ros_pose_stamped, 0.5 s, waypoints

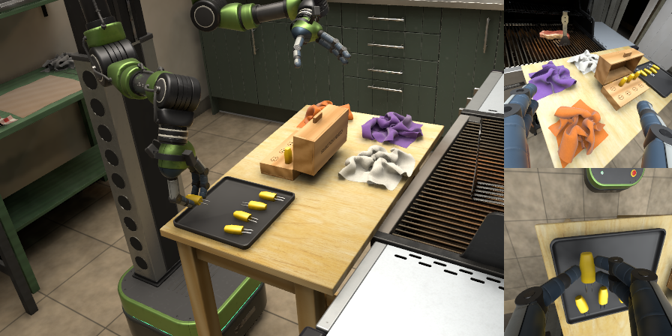R 511 -416 60, 5 19 -98, -4 98 19, 15, tips 0 -17 145, 12 16 146, -12 15 146. L 546 141 177, 67 -55 -50, -58 -81 12, 126, tips 0 75 145, 12 -74 147, -12 -74 147. Base. Camera 1203 -1117 687, -52 69 -51, 83 54 -11
right_pose: {position: {x: 0.5114, y: -0.4165, z: 0.0597}, orientation: {x: -0.016, y: 0.995, z: 0.098, w: 0.026}}
right_gripper: {position: 0.0151}
right_thumb: {thumb_x: 0.0000, thumb_y: -0.0168, thumb_z: 0.1447}
right_index: {index_x: 0.0115, index_y: 0.0156, index_z: 0.1462}
right_middle: {middle_x: -0.0115, middle_y: 0.0153, middle_z: 0.1462}
left_pose: {position: {x: 0.5465, y: 0.1409, z: 0.1770}, orientation: {x: 0.833, y: -0.238, z: 0.457, w: 0.201}}
left_gripper: {position: 0.1261}
left_thumb: {thumb_x: 0.0000, thumb_y: 0.0752, thumb_z: 0.1454}
left_index: {index_x: 0.0115, index_y: -0.0741, index_z: 0.1465}
left_middle: {middle_x: -0.0115, middle_y: -0.0741, middle_z: 0.1465}
base: {forward: 0.0000, left: 0.0000, turn_left: 0.000}

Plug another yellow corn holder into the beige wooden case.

right_pose: {position: {x: 0.5122, y: -0.3617, z: 0.0904}, orientation: {x: 0.122, y: 0.939, z: 0.313, w: 0.067}}
right_gripper: {position: 0.0005}
right_thumb: {thumb_x: 0.0000, thumb_y: -0.0068, thumb_z: 0.1410}
right_index: {index_x: 0.0115, index_y: 0.0078, index_z: 0.1433}
right_middle: {middle_x: -0.0115, middle_y: 0.0069, middle_z: 0.1431}
left_pose: {position: {x: 0.5465, y: 0.1407, z: 0.1770}, orientation: {x: 0.834, y: -0.238, z: 0.456, w: 0.201}}
base: {forward: -0.0001, left: 0.0000, turn_left: 0.000}
